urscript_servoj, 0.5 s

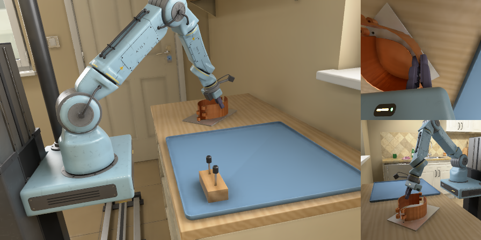R joints -16 46 25 100 -76 30 -114, 584 315 71, 42 12 -90, 28 -96 1, 3. Torso joints 499. Base. Camera 239 -766 406, 14 94 -33, 98 -17 -9
servoj([-0.2879, 0.8025, 0.4382, 1.7413, -1.3185, 0.5287, -1.9871])
rq_move(245)
set_torso([0.499])
set_base([0.000, 0.000, 0.0000])

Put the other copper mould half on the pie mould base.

servoj([-0.3029, 0.8072, 0.4220, 1.7503, -1.3375, 0.5110, -1.9468])
rq_move(255)
set_base([0.000, 0.000, -0.0001])
